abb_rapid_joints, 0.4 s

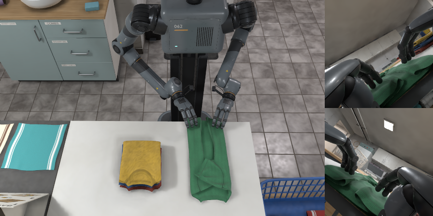R joints -24 32 -52 104 -115 -35 130, 332 0 4, 66 28 -70, 68 18 71, 58, tips 17 10 123, 27 83 125, 6 84 124, -16 85 121. L joints -48 23 -32 120 13 15 -12, 335 121 0, 64 -30 -71, -68 21 -70, 58, tips 17 -10 124, 27 -84 125, 6 -84 125, -16 -84 121. Torso joints 768. Base. Camera 1210 -100 1284, -60 -3 -80, -1 100 -3
T_ROB_R: MoveAbsJ [-24.2,32.5,-51.6,104.2,-115.3,-35.2,129.8], vmax, fine, tool0;
T_ROB_R: g_MoveTo 57.6;
T_ROB_R: Set_thumb [16.9,9.6,123.4];
T_ROB_R: Set_index [26.9,83.5,124.6];
T_ROB_R: Set_middle [5.6,84.0,124.4];
T_ROB_R: Set_ring [-16.0,84.6,121.4];
T_ROB_L: MoveAbsJ [-48.3,22.6,-31.7,119.9,12.6,15.1,-12.1], vmax, fine, tool0;
T_ROB_L: g_MoveTo 57.7;
T_ROB_L: Set_thumb [16.8,-9.5,123.7];
T_ROB_L: Set_index [26.9,-83.6,124.7];
T_ROB_L: Set_middle [5.6,-83.8,124.6];
T_ROB_L: Set_ring [-15.9,-84.4,121.3];
Set_torso [767.6];
Set_base [0.0,0.0,0.0];

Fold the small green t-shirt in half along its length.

T_ROB_R: MoveAbsJ [-24.8,32.9,-51.6,105.1,-115.1,-35.1,129.3], vmax, fine, tool0;
T_ROB_R: g_MoveTo 43.2;
T_ROB_R: Set_thumb [16.9,16.0,123.4];
T_ROB_R: Set_index [26.6,75.2,124.6];
T_ROB_R: Set_middle [5.6,75.8,124.4];
T_ROB_R: Set_ring [-15.6,76.1,121.4];
T_ROB_L: MoveAbsJ [-49.1,23.0,-31.6,120.8,12.5,15.2,-12.0], vmax, fine, tool0;
T_ROB_L: g_MoveTo 43.4;
T_ROB_L: Set_thumb [16.9,-16.6,123.7];
T_ROB_L: Set_index [26.6,-75.5,124.7];
T_ROB_L: Set_middle [5.6,-75.5,124.6];
T_ROB_L: Set_ring [-15.6,-75.9,121.3];
